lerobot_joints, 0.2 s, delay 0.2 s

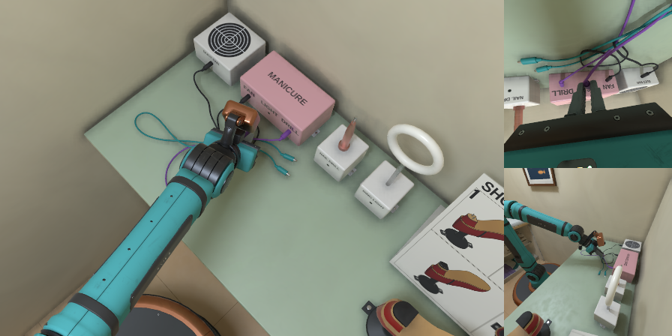R joints -42 -11 121 5 23 -5, 520 424 934, 52 52 -68, -70 72 1, 11. Camera 369 -20 1844, 14 37 -92, 93 -36 0
{"j1.pos": -42.1, "j2.pos": -11.3, "j3.pos": 121.2, "j4.pos": 4.6, "j5.pos": 22.8, "j6.pos": -5.4, "grip.pos": 10}

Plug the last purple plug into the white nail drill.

{"j1.pos": -32.1, "j2.pos": -11.6, "j3.pos": 122.3, "j4.pos": -2.4, "j5.pos": 22.0, "j6.pos": 2.9, "grip.pos": 0}
